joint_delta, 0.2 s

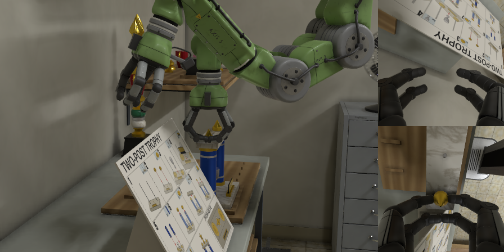R joints -51 15 39 56 125 141 -10, 395 197 948, 0 0 -100, -99 -12 0, 20, tips 18 -18 131, 18 18 130, -18 6 125, -18 -6 125. L joints 33 1 52 81 124 145 30, 507 472 1083, 35 19 -92, -50 87 -1, 54, tips 18 35 134, 18 -35 134, -18 -34 134, -18 35 134. Torso joints 777. Base. Camera 157 1586 1270, 20 -96 -19, -98 -20 0

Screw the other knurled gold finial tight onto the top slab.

R509526448536484520763485t500516490i500478487m500491494r500509495 L499499501501499501499501t500500500i500500500m500500500r500500500 B500500500
